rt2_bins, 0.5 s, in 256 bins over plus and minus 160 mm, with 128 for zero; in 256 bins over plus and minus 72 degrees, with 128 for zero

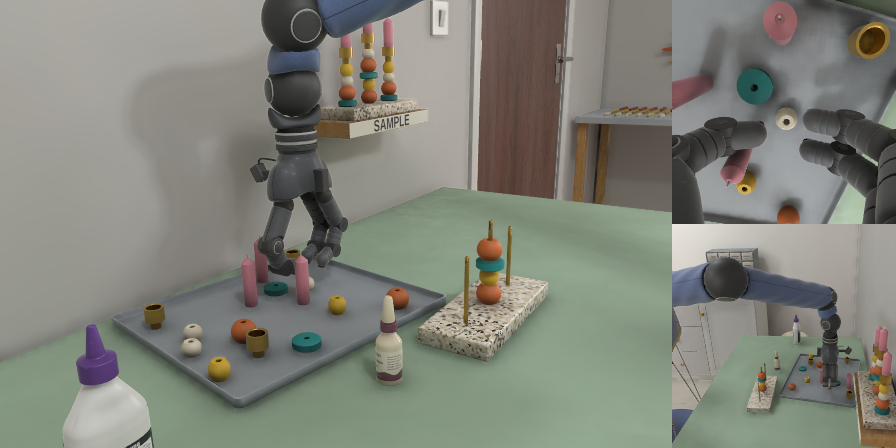R 857 -350 40, -1 0 -100, -21 -98 0, 29, tips 0 -27 158, 15 25 160, -15 25 161. Base. Camera 461 391 343, 40 -87 -27, -91 -41 -4

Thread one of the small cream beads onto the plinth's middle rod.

0 128 128 113 128 128 128 206 128 128 128 128 128 128 128 128 128 128 128 128
